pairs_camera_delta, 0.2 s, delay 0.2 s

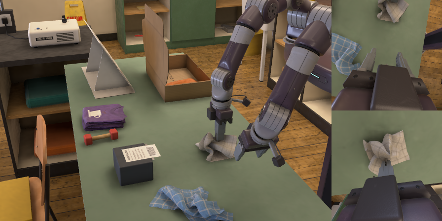R 193 91 1444, 2 88 47, -27 -45 85, 2. L 248 129 1207, -12 51 85, 97 -12 21, 59. Base. Camera 815, -1 -89 -47

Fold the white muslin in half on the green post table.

R: position x=+0 y=+22 z=+12 rotation rx=-0.1 ry=-0.1 rz=+0.1 grip=+1 | base forward=+0 left=+0 turn_left=+0.0
